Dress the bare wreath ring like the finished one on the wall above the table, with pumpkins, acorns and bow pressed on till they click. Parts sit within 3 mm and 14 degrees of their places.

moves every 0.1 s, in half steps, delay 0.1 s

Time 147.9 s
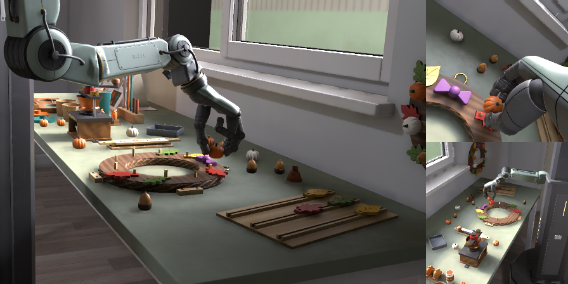C512 R513575593500600500595500530031t520530649i531580649m508580650r487552568e426518517

R484512498500498500500
R490514500
R496514500
R498512500
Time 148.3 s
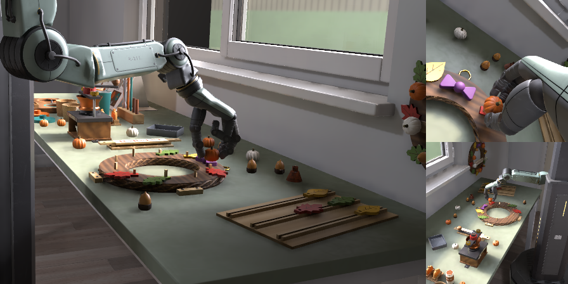C512 R510578593500600500595500531031t520530649i531580649m508580650r487552568e425518516

R500510500
R500510500
R500506500
hold
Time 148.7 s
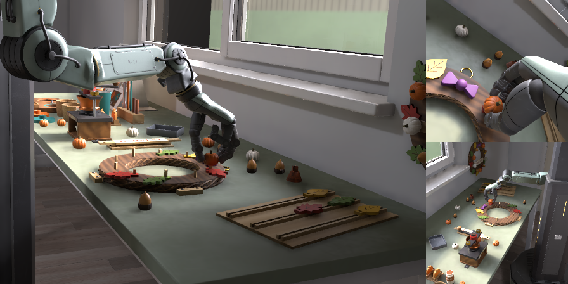C512 R510580593500600500595500531031t520530649i531580649m508580650r487552568e425518516

hold
R500502500
R500506500t502528491i499488497m500486494r500499501
R500512500t503538486i498483495m499481492
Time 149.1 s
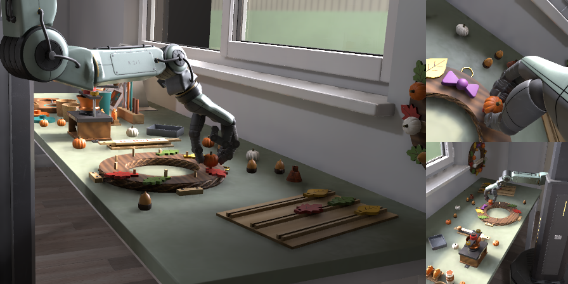C512 R510581593500600500595500531031t520530649i531580649m508580650r487552568e425518516

R500514500t504539486i498482495m499480492
R500514500t504539485i497481494m499479491r500500499
R500516498m500481492
R502520500
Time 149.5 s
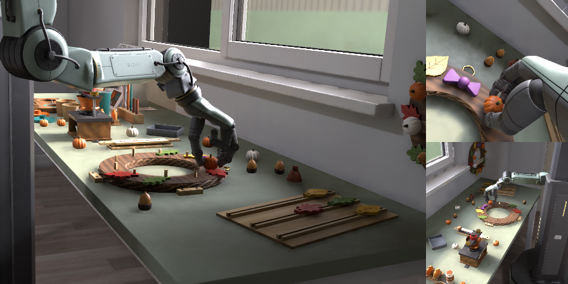C512 R510583593501600500595499531029t520531648i531579649m507578649r487551568e425518516

R502526500
R502530498
R500532498
R500530498
